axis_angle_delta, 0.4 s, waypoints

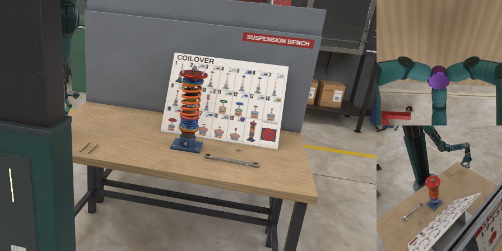R 495 249 69, 2 0 -100, -89 45 -2, 19, tips 0 -19 136, 16 9 135, -14 8 136. Base. Camera -887 -551 692, 92 14 -37, 18 -98 9

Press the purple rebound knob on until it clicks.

position: 8.4 -11.2 8.7; rotation: -0.11 -0.14 -0.98 14.3; gripper: 0.4; thumb: 0.0 0.6 -0.3; index: -0.7 -0.4 -0.4; middle: 0.9 -0.5 -0.6
base: 0.0 0.0 0.0
